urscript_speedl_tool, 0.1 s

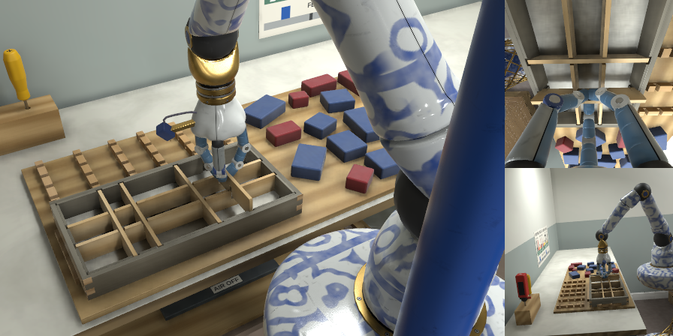R -50 553 718, 3 100 1, 1 -1 100, 0, tips 0 -6 145, 5 2 146, -11 6 146. Base. Camera 1427, 0 60 80, 100 0 0

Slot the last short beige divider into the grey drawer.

speedl(in_tool([-0.008, 0.000, 0.040, 0.00, 0.00, 0.00]), a=5)
rq_move(196)
set_thumb([0.000, 0.000, 0.000])
set_index([0.000, 0.000, 0.000])
set_middle([0.000, 0.000, 0.000])
set_base([0.000, 0.000, 0.00])
